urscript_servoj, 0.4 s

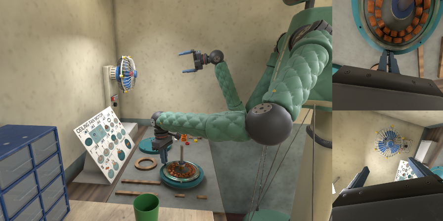R joints 19 -6 -27 134 -21 -75 78, 701 1 1346, 98 11 -17, -10 -42 -90, 110. L joints 40 58 -61 98 66 -84 19, 684 425 893, -10 1 -99, 29 96 -2, 6. Torso joints 901. Base. Camera 401 1270 1403, 30 -92 -27, -95 -31 0
servoj([0.3252, -0.1092, -0.4738, 2.3438, -0.3643, -1.3174, 1.3664]) # right
rq_move(0) # right
servoj([0.6958, 1.0062, -1.0629, 1.7165, 1.1470, -1.4613, 0.3345]) # left
rq_move(241) # left
set_torso([0.901])
set_base([0.000, 0.000, 0.0000])

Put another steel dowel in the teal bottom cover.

servoj([0.3261, -0.1098, -0.4739, 2.3413, -0.3645, -1.3169, 1.3667]) # right
servoj([0.6802, 0.9904, -1.0686, 1.6869, 1.1322, -1.4382, 0.3235]) # left
rq_move(254) # left
set_base([0.000, 0.000, -0.0002])
